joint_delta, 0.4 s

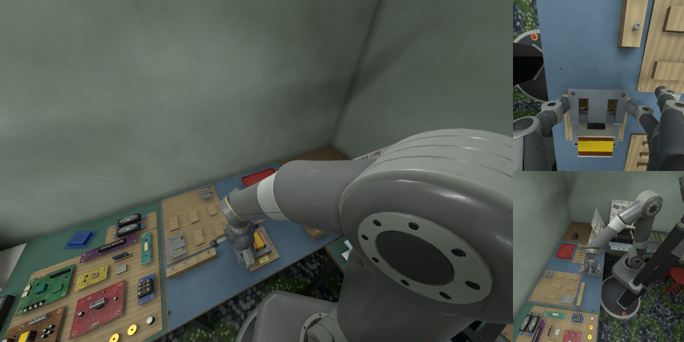R joints -39 7 12 135 -13 42 5, 289 284 64, 1 3 -100, 80 60 3, 89, tips 0 -58 176, 30 99 175, 0 54 178, -30 95 176. Torso joints 666. Base. Camera 21 173 735, 72 14 -68, 20 -98 0

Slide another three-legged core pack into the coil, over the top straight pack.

R509497493510500487496486t500530496i500500500m500457490r500501500 B500500500
